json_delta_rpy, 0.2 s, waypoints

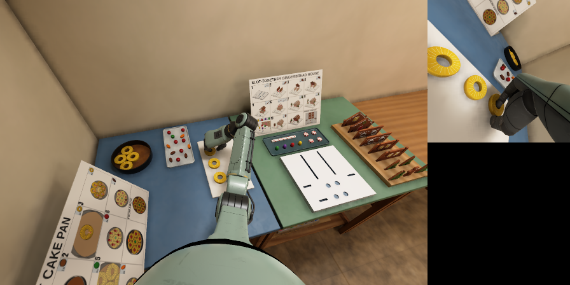R 725 49 30, 35 6 -93, -16 99 0, 11, tips 19 35 148, 21 77 150, 8 53 89, -13 49 79. Base. Camera 108 6 767, 67 5 -74, 7 -100 0

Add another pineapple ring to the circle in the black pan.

{"arm": {"position": {"x": 0.2, "y": 0.0, "z": -2.1}, "rotation": {"roll": -0.1, "pitch": 0.0, "yaw": 0.0}, "grip": 0.09, "thumb": {"thumb_x": 0.1, "thumb_y": 1.4, "thumb_z": 0.0}, "index": {"index_x": 0.0, "index_y": -1.3, "index_z": 0.0}, "middle": {"middle_x": -0.1, "middle_y": -0.1, "middle_z": 0.0}, "ring": {"ring_x": 0.0, "ring_y": 0.0, "ring_z": 0.1}}}
